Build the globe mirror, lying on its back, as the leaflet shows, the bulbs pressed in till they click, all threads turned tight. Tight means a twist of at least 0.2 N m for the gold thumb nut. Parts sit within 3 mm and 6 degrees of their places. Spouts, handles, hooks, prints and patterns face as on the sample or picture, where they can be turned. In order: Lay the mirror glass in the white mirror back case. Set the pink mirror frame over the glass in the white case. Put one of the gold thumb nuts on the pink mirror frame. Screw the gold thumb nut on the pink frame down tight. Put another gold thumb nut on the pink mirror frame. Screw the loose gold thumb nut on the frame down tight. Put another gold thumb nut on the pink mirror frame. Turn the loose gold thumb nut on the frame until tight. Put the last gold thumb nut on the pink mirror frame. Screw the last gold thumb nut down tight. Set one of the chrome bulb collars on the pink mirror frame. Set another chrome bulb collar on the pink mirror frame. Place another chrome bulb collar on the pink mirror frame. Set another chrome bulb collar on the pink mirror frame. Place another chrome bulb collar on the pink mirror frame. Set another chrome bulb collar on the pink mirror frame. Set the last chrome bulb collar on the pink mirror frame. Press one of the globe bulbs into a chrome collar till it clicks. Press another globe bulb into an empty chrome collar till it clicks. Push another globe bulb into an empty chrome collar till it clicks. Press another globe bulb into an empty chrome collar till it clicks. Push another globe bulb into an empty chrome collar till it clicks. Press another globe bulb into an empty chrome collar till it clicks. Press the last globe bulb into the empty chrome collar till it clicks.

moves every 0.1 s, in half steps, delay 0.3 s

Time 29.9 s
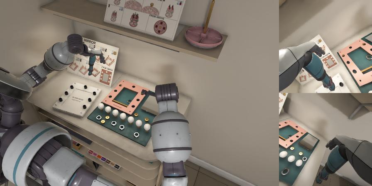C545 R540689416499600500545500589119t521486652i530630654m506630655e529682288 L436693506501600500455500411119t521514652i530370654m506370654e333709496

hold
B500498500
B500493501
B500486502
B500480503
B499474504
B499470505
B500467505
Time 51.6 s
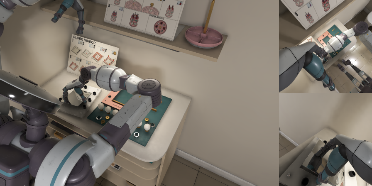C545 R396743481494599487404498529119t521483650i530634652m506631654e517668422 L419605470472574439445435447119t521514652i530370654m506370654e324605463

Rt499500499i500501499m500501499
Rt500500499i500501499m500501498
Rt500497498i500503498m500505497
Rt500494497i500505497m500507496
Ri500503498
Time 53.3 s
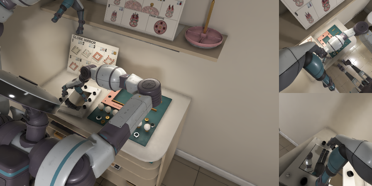C545 R396740482494599487404498529119t521478647i530639648m506639649e517667422 L419605470472574439445435447119t521514652i530370654m506370654e324605463

R500472500
R500488500
hold
hold
hold
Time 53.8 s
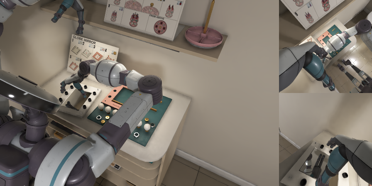C545 R396731481494599487404498529119t521478647i530639648m506639649e518662421 L419605470472574439445435447119t521514652i530370654m506370654e324605463

hold
Rt500501502i501498502m501499501
Rt500505504i503494504m502496503
Rt501509505i503491505m502493504
Rm502493504
Ri501496502
hold
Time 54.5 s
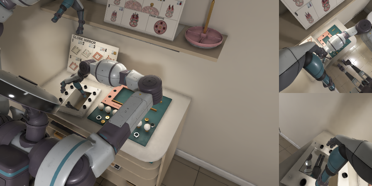C545 R397731482494599487404498529119t521479649i531637650m507638650e518662421 L419605470472574439445435447119t521514652i530370654m506370654e324605463

hold
hold
R513500501502502500500t499503501i500494501m500496500
R527500501t499506501i500491501m500493500
R546500501502504500500t499509501i500490500m500490500
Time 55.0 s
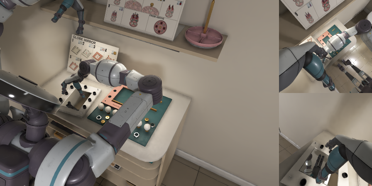C545 R397731482494599487404498529119t522487652i533630654m509631654e518662421 L419605470472574439445435447119t521514652i530370654m506370654e324605463

R560500501503504497500t500511500i500491499m500489500e538492472
R578498505503506497500t500510500i500490500m500489500e550488460
R590498506i500490500m500489500e553494455
R600498505501504498500t500504499i500489500m500489500
R604500504501504498500t500506500i500495500m500489500
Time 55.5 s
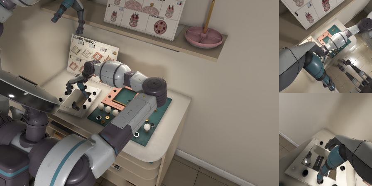C545 R406731482495599489405498531102t521496654i533617654m509620654e524661417 L419605470472574439445435447119t521514652i530370654m506370654e324605463

R607498505503506497500t500509500i500495500m500495500e556510444
R607498505t500510500m500496500e550502446
R605498506501504498500t500502500i500496500e548502444
R605498508503504497500t500499500i500499500m500499500e544504445
R607500505501504498500t500502500m500499500e538506449
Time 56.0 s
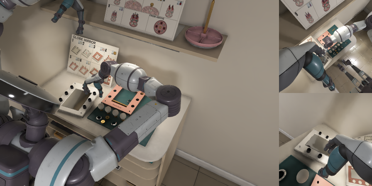C545 R433731483496600492407499536076t521507653i533604654m509604654e539662403 L419605470472574439445435447119t521514652i530370654m506370654e324605463

R607498505501504498500t500503500i500499500e535506450
R607500505501506498500t500508500i500496500m500496500e533506450
R605502506503506497500t500502500i501500500m501499500e531508451
R607502505503504497500e527508454
R605500508503504497500i500502500e522506463
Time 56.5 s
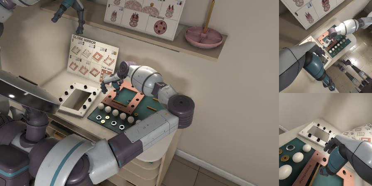C545 R462730485497600495408499539069t521512653i533601654m509602654e551664388 L419605470472574439445435447119t521514652i530370654m506370654e324605463

R600504505501504498500m500501500e520506464
R590506506501504498500e516506467
R578506505503506497500e513504472
R561512503e508506483
R540516502501504498500
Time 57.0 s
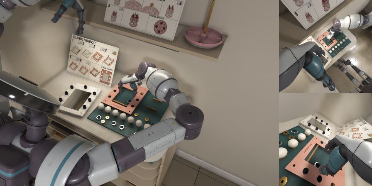C545 R490731486498600498410500543066t521515653i534601654m509601654e558666377 L419605470472574439445435447119t521514652i530370654m506370654e324606463

R521516503
R511510501501502498500
hold
hold
hold
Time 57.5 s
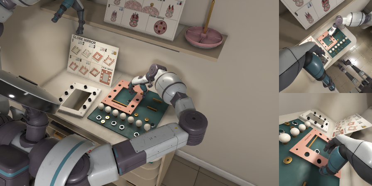C545 R505734487500600499411500546066t521515653i533601654m509601654e560668372 L419605470472574439445435447119t521514652i530370654m506370654e324605463

R496508501
R495518505500500502500
R495526505
R495528505
R497530503
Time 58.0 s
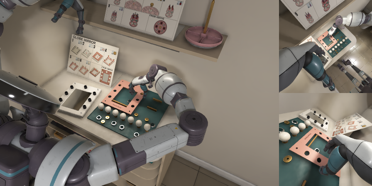C545 R505735487500600500412500547066t521515653i533601654m509601654e560668372 L419605470472574439445435447119t521514652i530370654m506370654e324605463

R498528500
R500524500e499506502
R500520500e500502500
R500512500
R500508498
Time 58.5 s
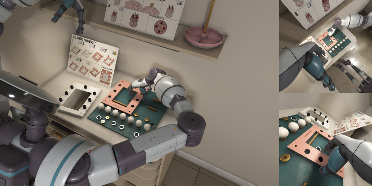C545 R504742488500600500412500547066t521515653i533601654m509601654e559673373 L419605470472574439445435447119t521514652i530370654m506370654e324605463

R500502500t500502500i500498500m500498500
Rt500505500i500495500m500495500
Rt500509500i500492500m500492500
Rt500505500i500495500m500495500
Rt500504500i500495500m500495500
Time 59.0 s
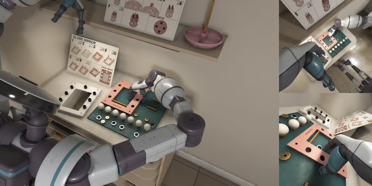C545 R504746488500600500412500547066t521515653i533601655m509601654e559673373 L419605470472574439445435447119t521514652i530370654m506370654e324605463

Ri500499500m500499500
Rt501510499i500495500m500495499
Rt501519497i499492499m499492498
Rt502521496i499491498m499491497
Rt501522496i499488498m499488497
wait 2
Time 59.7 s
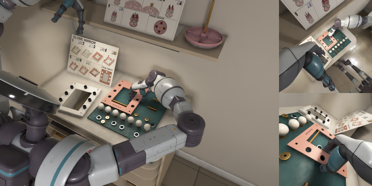C545 R504746488500600500412500547050t521523653i533593654m509593654e559673373 L419605470472574439445435447119t521514652i530370654m506370654e324605463

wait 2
R500492500
R500482500
R500466500500498500500
R500452498
R495434489e504468493
R490424476500498502500e509462479
R477426458500496502500e511466472
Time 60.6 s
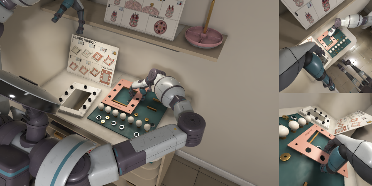C545 R504742488500600500411500546049t521523653i533592655m509593654e559672373 L419605470472574439445435447119t521514652i530370654m506370654e324605463

R467438443t502520496i499489498m500490497e516472459
R456452435500498500500e515476461
R448462433e514480459
R436470438499496502500e510484468
R430474444e507486478
